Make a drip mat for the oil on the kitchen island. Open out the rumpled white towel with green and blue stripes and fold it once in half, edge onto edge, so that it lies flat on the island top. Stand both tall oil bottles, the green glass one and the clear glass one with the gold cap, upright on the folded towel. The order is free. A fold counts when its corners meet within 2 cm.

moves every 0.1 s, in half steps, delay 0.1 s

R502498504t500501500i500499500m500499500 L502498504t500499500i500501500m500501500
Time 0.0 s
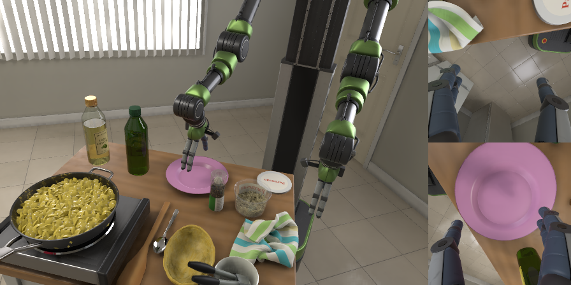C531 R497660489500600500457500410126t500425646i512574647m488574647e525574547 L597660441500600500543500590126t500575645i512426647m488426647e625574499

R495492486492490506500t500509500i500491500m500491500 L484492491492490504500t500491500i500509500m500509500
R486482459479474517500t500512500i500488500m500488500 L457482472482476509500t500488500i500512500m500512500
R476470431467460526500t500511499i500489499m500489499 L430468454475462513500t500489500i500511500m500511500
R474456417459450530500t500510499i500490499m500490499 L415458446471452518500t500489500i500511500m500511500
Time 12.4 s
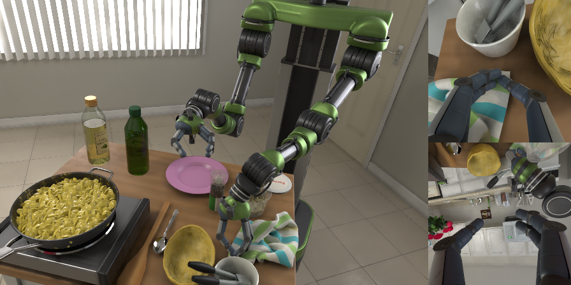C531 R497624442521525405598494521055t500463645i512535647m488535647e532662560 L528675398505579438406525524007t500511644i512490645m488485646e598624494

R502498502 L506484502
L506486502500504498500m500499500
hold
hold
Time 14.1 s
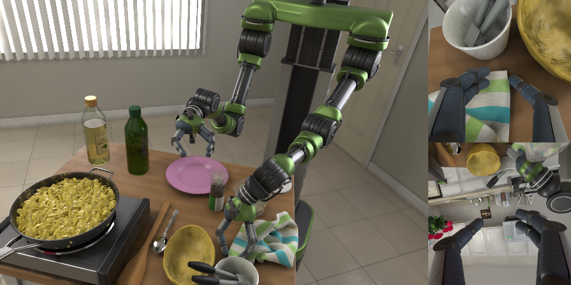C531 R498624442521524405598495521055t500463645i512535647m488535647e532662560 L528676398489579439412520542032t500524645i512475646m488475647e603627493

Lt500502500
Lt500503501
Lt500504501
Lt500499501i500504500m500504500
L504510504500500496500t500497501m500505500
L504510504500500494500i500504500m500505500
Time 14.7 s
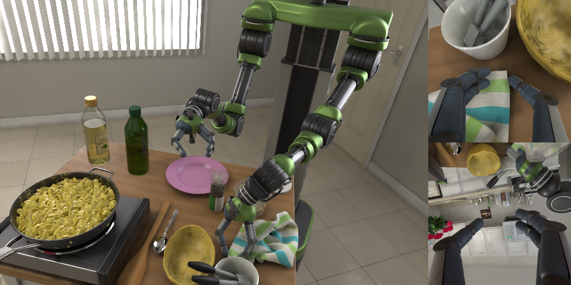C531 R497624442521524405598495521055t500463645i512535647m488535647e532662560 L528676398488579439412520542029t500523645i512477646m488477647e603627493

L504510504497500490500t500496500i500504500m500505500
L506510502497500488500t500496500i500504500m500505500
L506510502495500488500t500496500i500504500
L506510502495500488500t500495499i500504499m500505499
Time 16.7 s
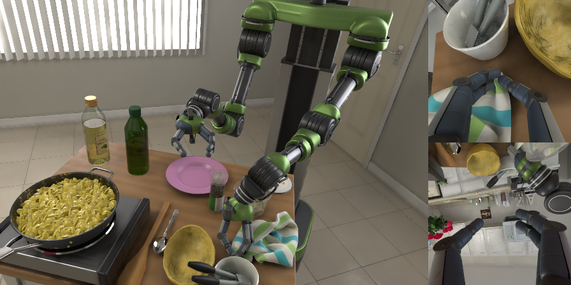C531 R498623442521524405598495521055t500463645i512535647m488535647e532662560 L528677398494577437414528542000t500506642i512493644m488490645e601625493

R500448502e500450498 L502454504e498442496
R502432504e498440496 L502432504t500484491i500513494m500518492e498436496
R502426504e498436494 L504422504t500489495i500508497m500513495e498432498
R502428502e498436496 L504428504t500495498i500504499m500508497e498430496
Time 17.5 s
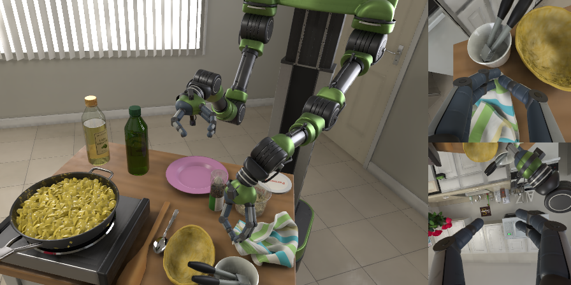C531 R497606442521524405598494521055t500463645i512535647m488535647e532646560 L528660398495578437414528542000t500506642i512493645m488490645e601610493

R502440502e500440500 L502440504e496430496
R502452502e502444504 L504450504e496430496
R502468502e502460504 L504466504t500494498e496446496
hold
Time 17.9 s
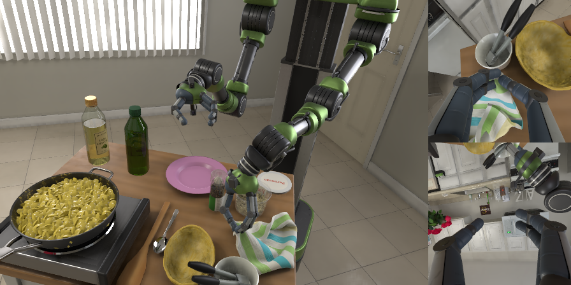C531 R497597442521524405598495521055t500463645i512535647m488535647e532637560 L528651398495578437414528542000t500507642i512494644m488491646e601601493

hold
Lt500493497i500504498
L502496502
R502496502
hold
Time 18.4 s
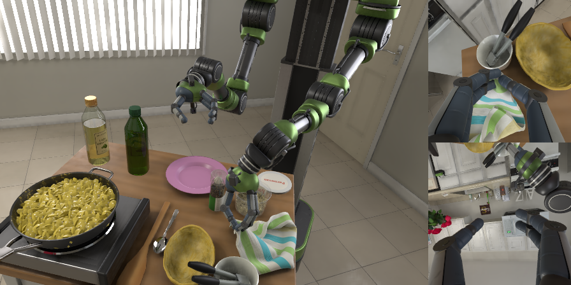C531 R497596442521524405598494521055t500463645i512535647m488535647e532634561 L528650398495578437414528542000t500506643i512494644m488490646e601598493

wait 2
R504500502490506503500 L506476506495500512500
R506504502480512505500 L510452509489502527500
R510510503468516510500 L515424513490506541500
R514508503461518512500 L519400519494512546500t500492496i500505498m500511496
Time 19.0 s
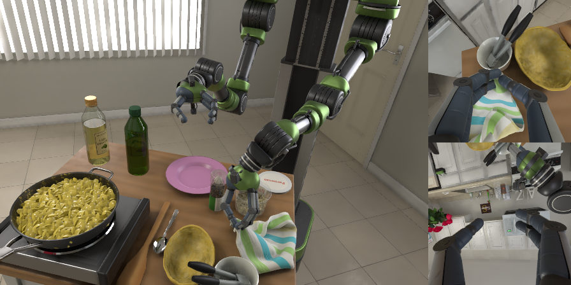C531 R497597442519521404598496519055t500463645i512535647m488535647e533635562 L528648398491576436412525542000t500506643i512494644m488490646e603602495

R516512503457514516500 L521384521498516548500t500489495i500506498m500513495
R516512503455508520500 L523376521502520546500t500487493i500507497m500515494
R516516503455500524500 L523372521504524544500t500484491i500509496m500517492
R516516501457492528500 L523370523506528542500t500482490i500510495m500519491
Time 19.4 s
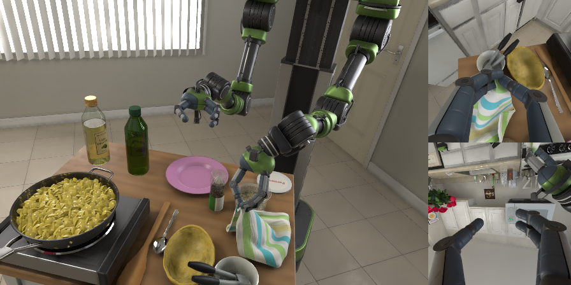C531 R499598442510502401599506510055t500463645i512535647m488535647e539640569 L530632401469570436412504547000t500506643i512498643m488491646e611613498

R514514501461482530500 L523370525506532540500t500480488i500511494m500521490
R514512501465474530500 L523374527506534538500t500480488
R512512503473468529500 L525378527506534536500
R512514503479462529500 L525382527504534532500
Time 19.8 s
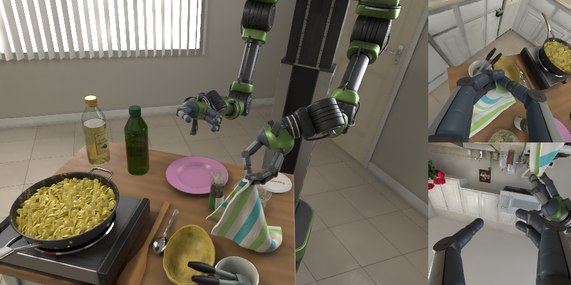C531 R501599442517483403596524513055t500463645i512535647m488535647e540642573 L533612404445562445421484560000t500505642i512500642m488491646e617613494

R510512503487458527500 L523386527504536530500
R508510502495454526500 L523392527503536528500t500480488
R508510502505452522500 L521400525505536528500
R508508500511452519500 L521406525505534526500
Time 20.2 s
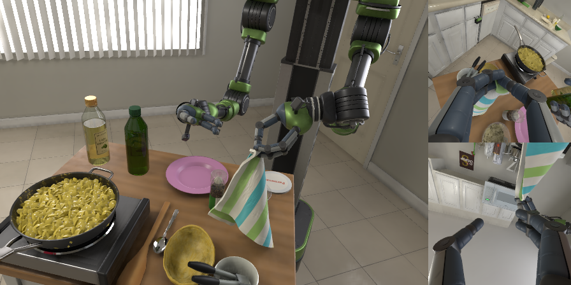C531 R503601442539478411587539529055t500463645i512535647m488535647e535640572 L536595408426553458437471572000t500505642i512500642m488491646e621609489

R508506502517454517500 L521412525505534524500t500482490i500509496m500520491
R508506500521454515500 L521416525505532524500t500488494i500504498m500515494
R506504502527456513500 L521422525505532522500t500493497i500500501m500510496
R504504500531458510500 L519426525505530522500t500493497
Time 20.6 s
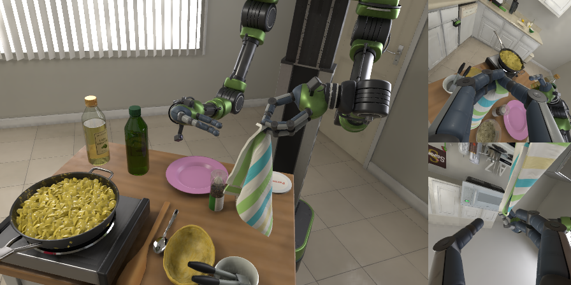C531 R504603441562488422573544552055t500463645i512535647m488535647e528636566 L539581412414543473456462581000t500505642i512499643m488491646e623604484

R504502500535460510500 L519430525505528522500i500501499
R504502500536464508500 L519434523505528522500
R506502500538466506500 L517438523505526520500
R506502502542470504500 L517442521505526520500
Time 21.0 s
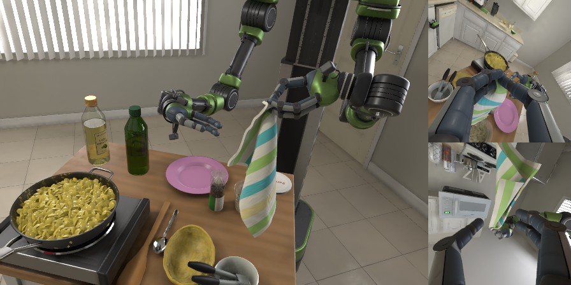C531 R505604441578504437557537573055t500463645i512535647m488535647e520629559 L541570416407534488473455585000t500506643i512498643m488491646e625598480

R506502502544472502500 L515444521505526518500
R504500502546474502500 L515446521505524518500
R506500500546476500500 L515450521505524518500
R506500500544480500500 L515454521505520518500
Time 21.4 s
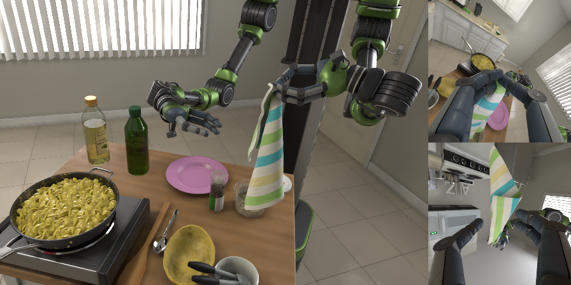C531 R506606442586517453544520588055t500463645i512535647m488535647e515621552 L543561419403524502490451587000t500506643i512498643m488491646e625592477

R504500500534486500500 L511468515503514514500m500510496
hold
L504490506500504504500
R502498504
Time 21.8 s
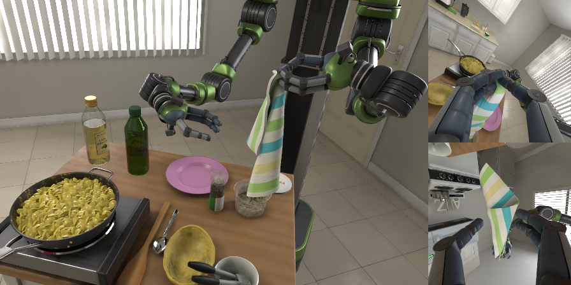C531 R507606441590525465536502593055t500463645i512535647m488535647e511614547 L545555421402517511501449586000t500506643i512498643m488491646e625589476

hold
hold
hold
hold
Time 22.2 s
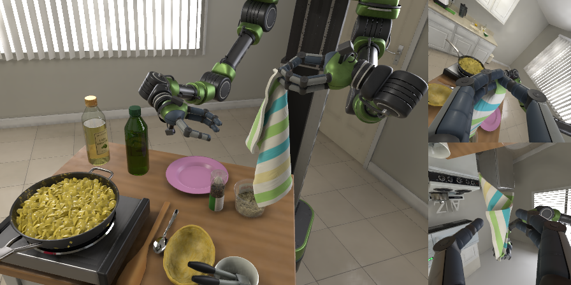C531 R507606442590526466536500593055t500463645i512535647m488535647e511613546 L545555422402516512502449586000t500506643i512498643m488491646e625589475

L500498504
R502496502
hold
hold
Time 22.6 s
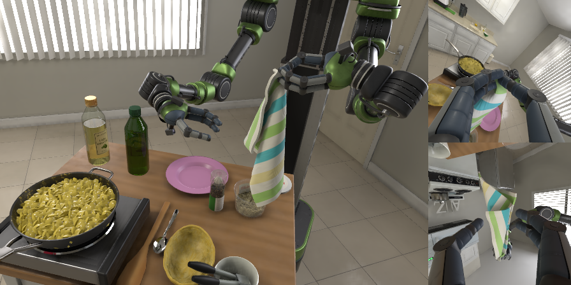C531 R507606442590526465536500593055t500463645i512535647m488535647e511613546 L545555422402516512502449586000t500506643i512498643m488491646e625589475

hold
hold
hold
hold
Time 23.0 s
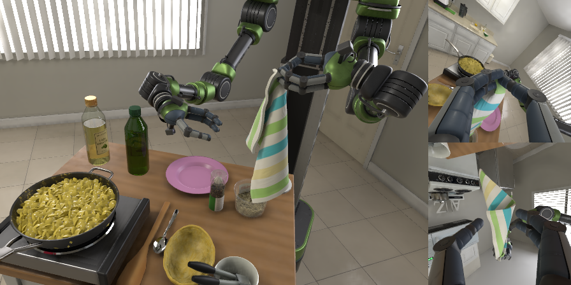C531 R507606441590526465536501593055t500463645i512535647m488535647e511613546 L545555422402516512502449586000t500506643i512498643m488491646e625589475

hold
hold
hold
hold
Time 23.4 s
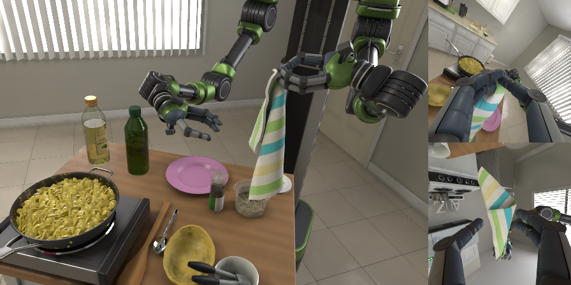C531 R507606441590526465536501593055t500463645i512535647m488535647e511613546 L545555422402516512502449586000t500506643i512498643m488491646e625589475

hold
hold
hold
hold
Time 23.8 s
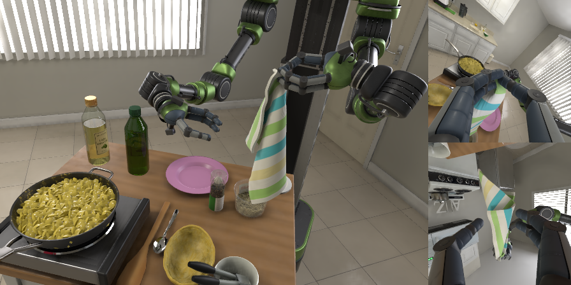C531 R507606441590526465536501593055t500463645i512535647m488535647e511613546 L545555422402516512502449586000t500506643i512498643m488491646e625589475

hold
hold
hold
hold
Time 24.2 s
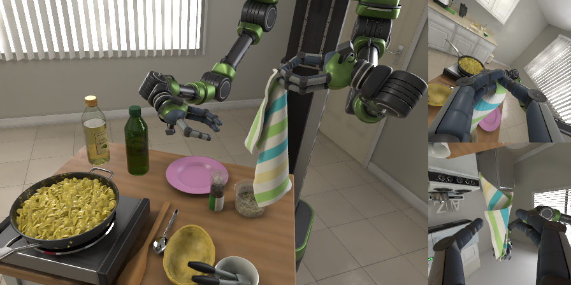C531 R507606441590526465536501593055t500463645i512535647m488535647e511613546 L545555422402516512502449586000t500506643i512498643m488491646e625589475

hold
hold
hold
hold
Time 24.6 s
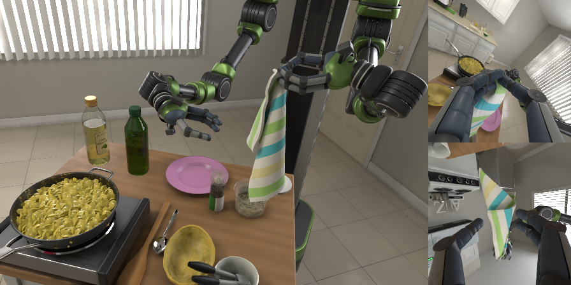C531 R507606441590526465536501593055t500463645i512535647m488535647e511613546 L545555422402516512502449586000t500506643i512498643m488491646e625589475

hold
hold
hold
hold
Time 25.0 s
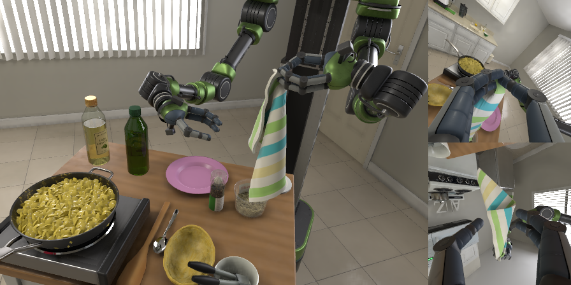C531 R507606441590526465536501593055t500463645i512535647m488535647e511613546 L545555422402516512502449586000t500506643i512498643m488491646e625589475

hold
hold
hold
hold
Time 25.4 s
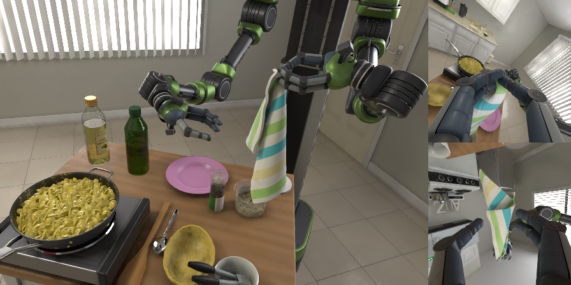C531 R507606441590526465536501593055t500463645i512535647m488535647e511613546 L545555422402516512502449586000t500506643i512498643m488491646e625589475

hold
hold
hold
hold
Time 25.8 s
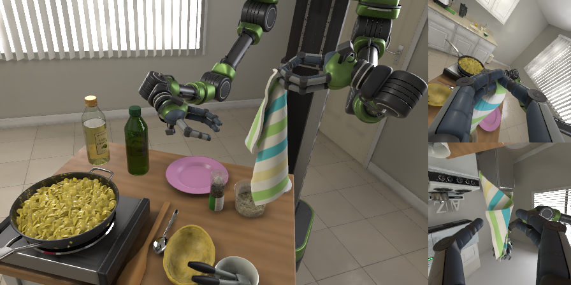C531 R507606441590526465536501593055t500463645i512535647m488535647e511613546 L545555422402516512502449586000t500506643i512498643m488491646e625589475

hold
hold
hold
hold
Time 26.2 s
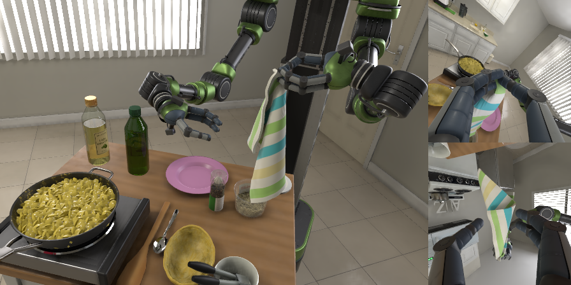C531 R507606441590526465536501593055t500463645i512535647m488535647e511613546 L545555422402516512502449586000t500506643i512498643m488491646e625589475

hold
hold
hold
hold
